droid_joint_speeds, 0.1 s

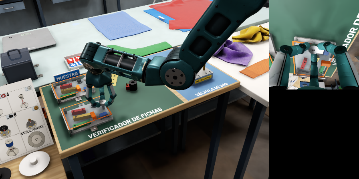R joints -3 22 75 -35 -77 -117, 546 -39 924, 2 1 -100, -52 85 0, 22, tips 0 -20 152, 16 9 152, -16 9 152. Torso joints 825. Base. Camera 95 530 1479, 39 -72 -58, -90 -44 -6

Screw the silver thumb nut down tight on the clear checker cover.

[0.01, 0.47, -0.77, -0.04, -1.04, 1.80, 0.95, 0.000, 0.000, 0.000, -0.001, -0.001, -0.010, 0.010, 0.000, -0.010, 0.000, 0.000, 0.000, 0.00]
